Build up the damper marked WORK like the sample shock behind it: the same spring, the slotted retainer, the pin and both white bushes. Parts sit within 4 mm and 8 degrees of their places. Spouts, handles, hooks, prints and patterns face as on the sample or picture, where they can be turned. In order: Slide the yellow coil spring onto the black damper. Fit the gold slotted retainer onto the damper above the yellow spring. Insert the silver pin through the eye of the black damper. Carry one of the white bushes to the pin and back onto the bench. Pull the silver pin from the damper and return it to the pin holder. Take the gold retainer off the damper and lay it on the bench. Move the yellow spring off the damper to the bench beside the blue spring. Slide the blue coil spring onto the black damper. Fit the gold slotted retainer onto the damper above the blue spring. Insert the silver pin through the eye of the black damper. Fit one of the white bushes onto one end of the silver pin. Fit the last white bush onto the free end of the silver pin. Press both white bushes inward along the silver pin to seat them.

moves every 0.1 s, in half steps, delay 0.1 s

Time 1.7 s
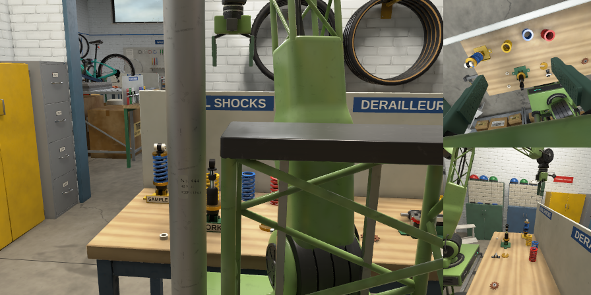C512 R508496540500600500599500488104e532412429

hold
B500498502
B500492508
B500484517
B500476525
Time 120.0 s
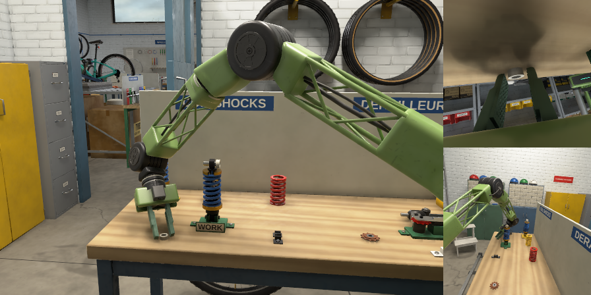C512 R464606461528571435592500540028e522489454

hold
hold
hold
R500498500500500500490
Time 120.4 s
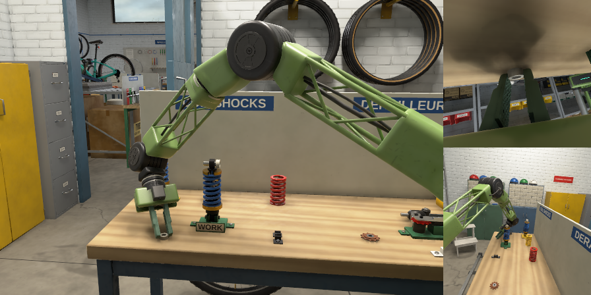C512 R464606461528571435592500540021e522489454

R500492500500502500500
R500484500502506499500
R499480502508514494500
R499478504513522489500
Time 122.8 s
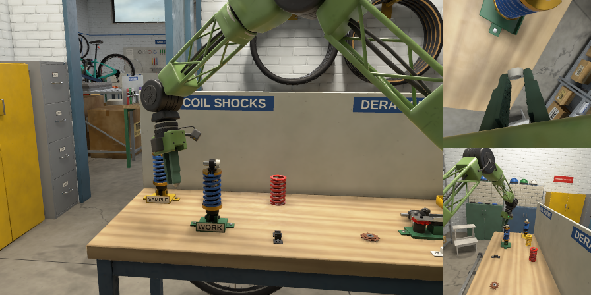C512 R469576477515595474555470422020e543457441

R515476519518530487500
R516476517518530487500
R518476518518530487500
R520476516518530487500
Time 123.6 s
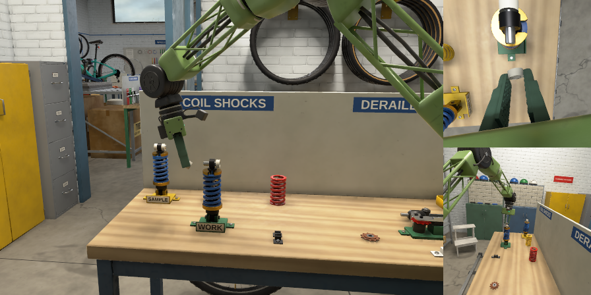C512 R477566484527596492508489401020e547451437

R527490506515524490500
R522494502511518491500
R516498501506512493500
R513500499504506495500
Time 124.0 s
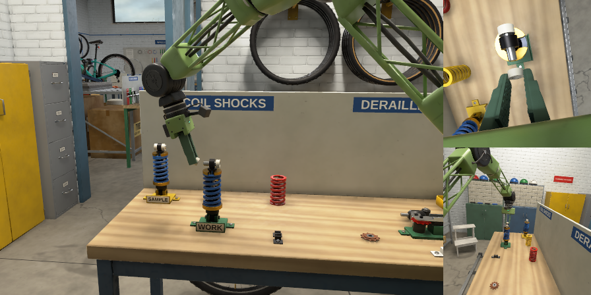C512 R482564485533594496491499400020e548449435

hold
hold
hold
hold
R506500500
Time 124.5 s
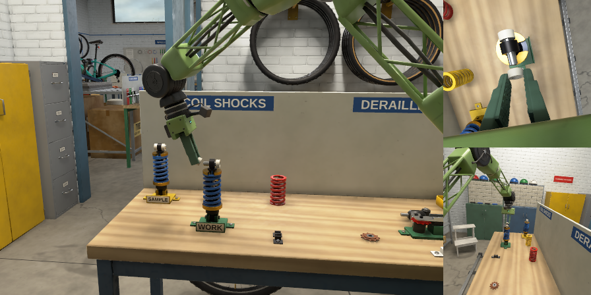C512 R484564485534594496489500401020e548449435

R510500501
R511498499
R509500498500502500500
R507504498
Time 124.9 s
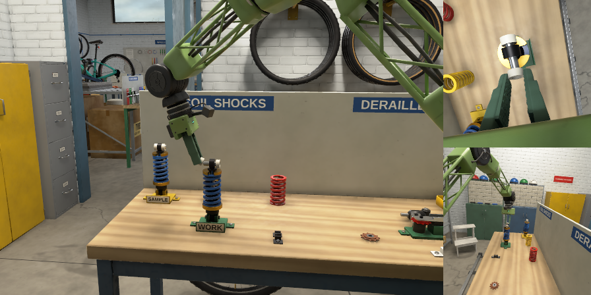C512 R486564485534594496489500401020e550448435

R504508501500500494500
R504506501499500481500
R504506499496500470500
R506504500496500463500
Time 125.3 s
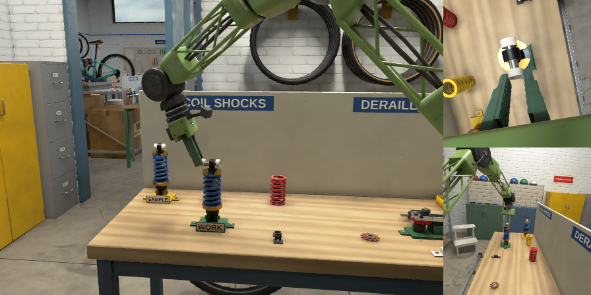C512 R487565485542590495489500401020e547450436

R508504500496500462500
R509502498496500463500
R507502498495500465500
R502502501498500479500
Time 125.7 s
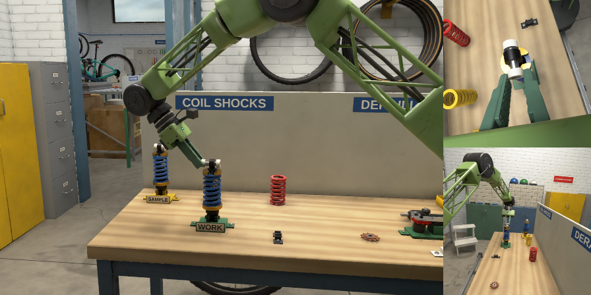C512 R488565485565575492488500401020e537461439

R496500501
R498500501499498496500
R500502500500500494500
R500504500499500496500
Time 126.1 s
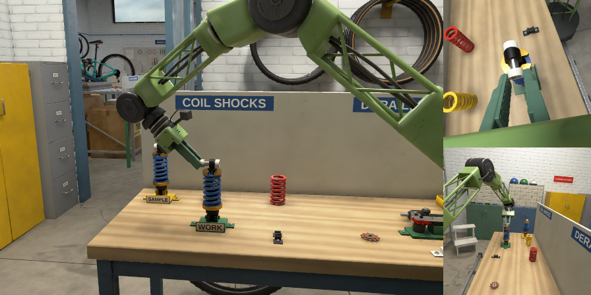C512 R488565485572569492489500401020e532466440

hold
hold
R500500500501500504500
R502498501500500506500
R506496500
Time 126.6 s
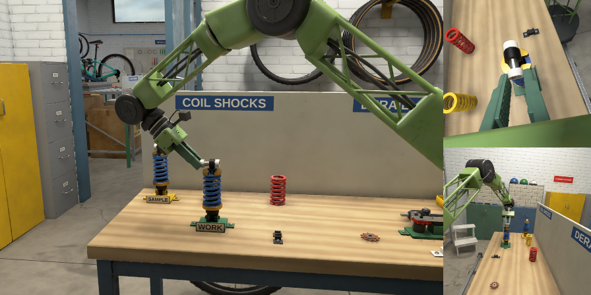C512 R488565485572569492489500401020e532467440

R508498500501500502500
hold
R502500499500500500510
R500500500500500500509
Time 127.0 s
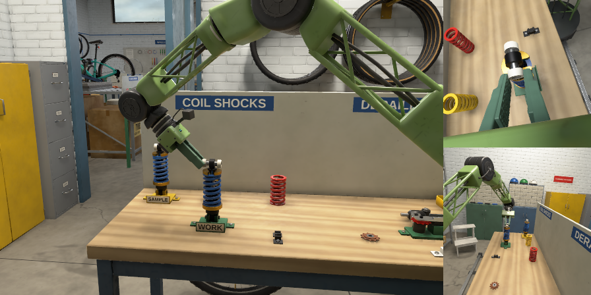C512 R490565485570571492489500401020e533465439

hold
hold
R498500499
R492490500
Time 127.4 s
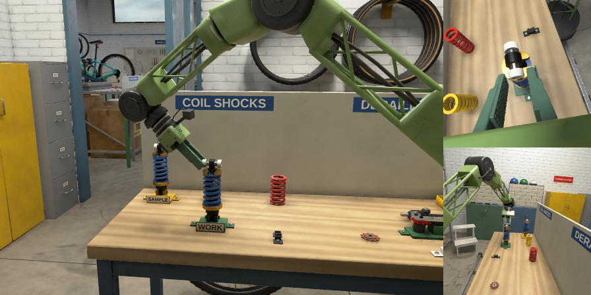C512 R490565485570571492489500401030e533465439

R485482502
R482478503497492503500
R482478505491482508500
R482478505490474512500
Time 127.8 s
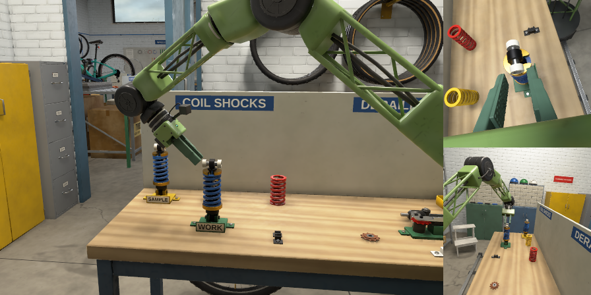C512 R486561485569572494493498400030e533465439

R484484506490470514500
R486484504490468514500
R486484504487468515500
R486484504487468515500
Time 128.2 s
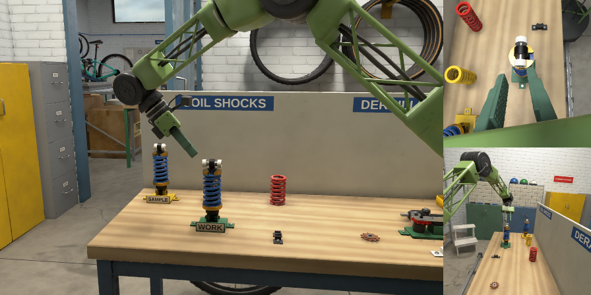C512 R483557486562578503516491402030e536460435

R489482503489468516538
R494482500489470516500
R499484502490470514500
R506488502490468514500
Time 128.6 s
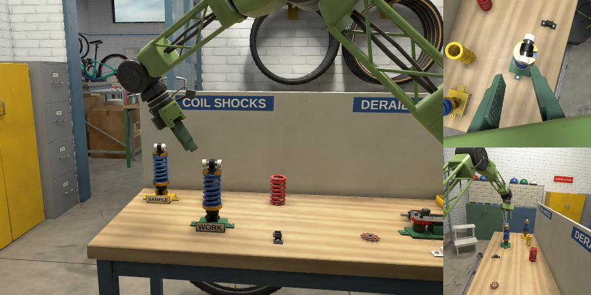C512 R481554487551585509540485410046e541454432

R513492499487468515500
R515498500487468515500
R515502498489470516500
R516502496489470516500
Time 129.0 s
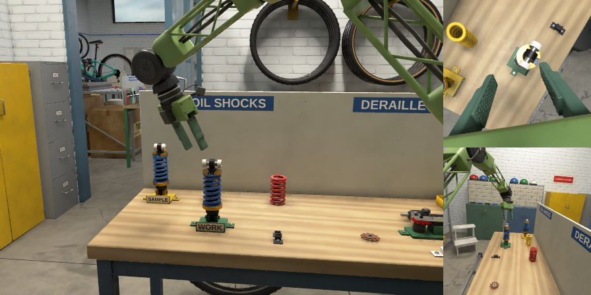C512 R483552487539591512562483424068e549446429

R517504499487468515500
R515506498488468513500
R514506496489470516500
R514506496489470516500
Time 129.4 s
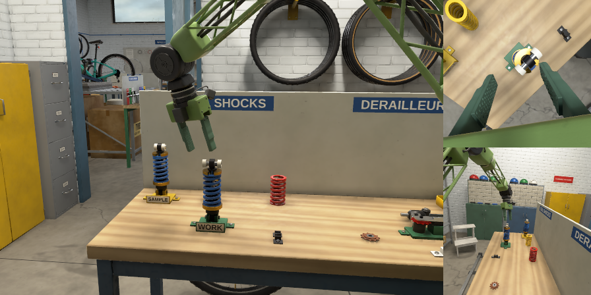C512 R487554486526596512580485442068e557439427

R516508496487468515500
R514508496488468513500
R516508496488470513500
R514508496487470515500
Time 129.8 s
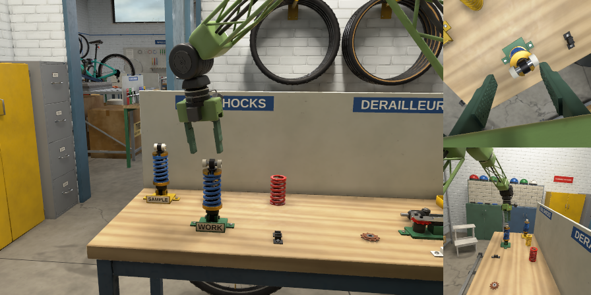C512 R490555485513599508593491464068e565434427

R514508496490472514500
R512506495490476512500
R507508496491480508500
R504506499496488505500
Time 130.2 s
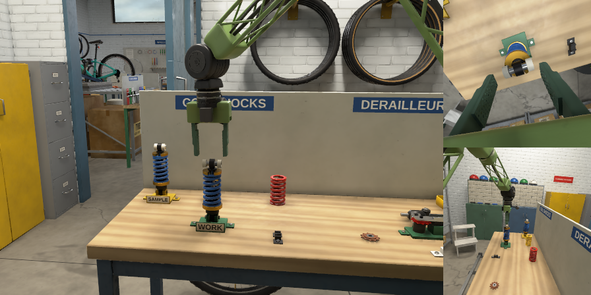C512 R493557485502600502599498484068e571431428

R502504499497494503500
R502502499498496501500
hold
R498498499
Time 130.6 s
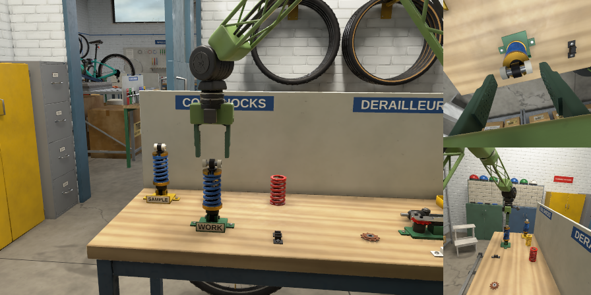C512 R493558484500600500599500489068e572431429

hold
R500500500
hold
R500504500
R500512500
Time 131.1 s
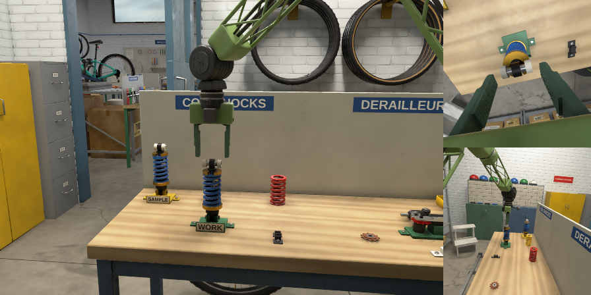C512 R493558484500600500599500489068e572431428

R500524500
R500534500
R501534498
R501524498
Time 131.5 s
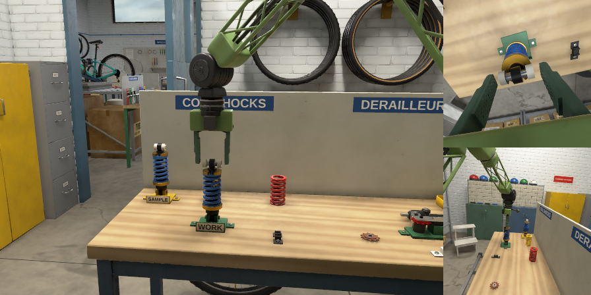C512 R493563484501600500599499489068e570433430

R500512500
hold
R500500500
R500498500500500500486
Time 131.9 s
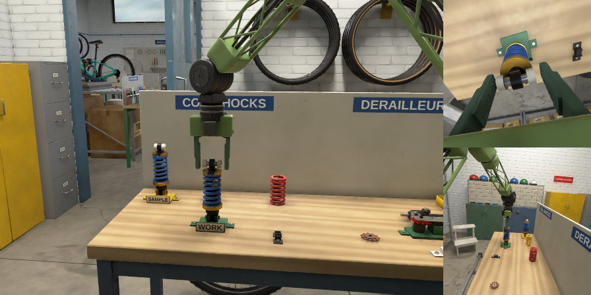C512 R493566484501600500599499489068e569434431

hold
R500500500
hold
R500500500500500500492
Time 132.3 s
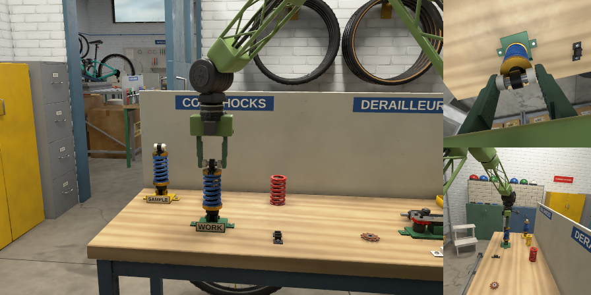C512 R493566484501600500599499489054e569434431

R500502500
R500502500500500500494
R500502500
R500502500500500500497
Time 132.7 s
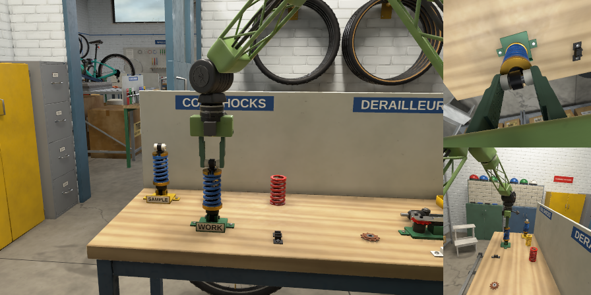C512 R493566484501600500599499489041e569434431

hold
R500502500500500500504
hold
R500500500
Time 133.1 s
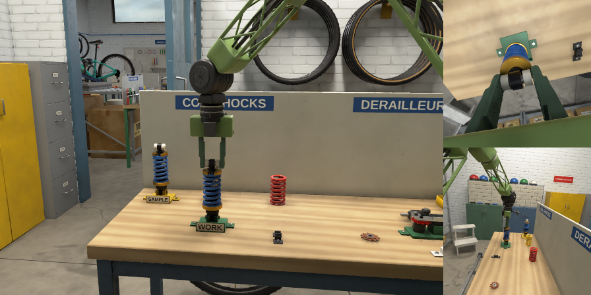C512 R493566484501600500599499489044e569434431

R500490500
R500480500
R500478500
R500482500
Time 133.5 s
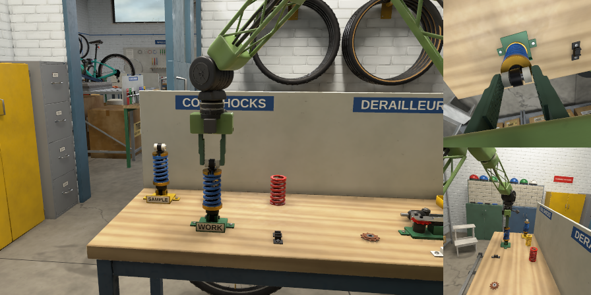C512 R493563484500600500599499489044e569433430

hold
R500498500
R500500500500500500487
hold
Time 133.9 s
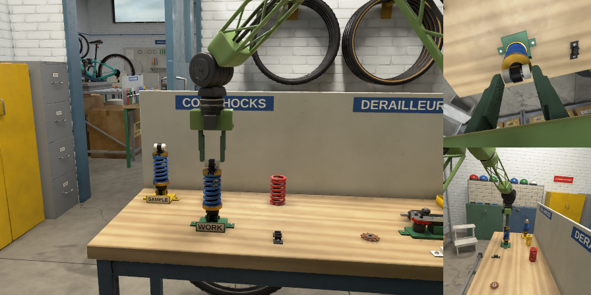C512 R493562484500600500599499489044e570432430

hold
hold
hold
hold
R500500500500500500522
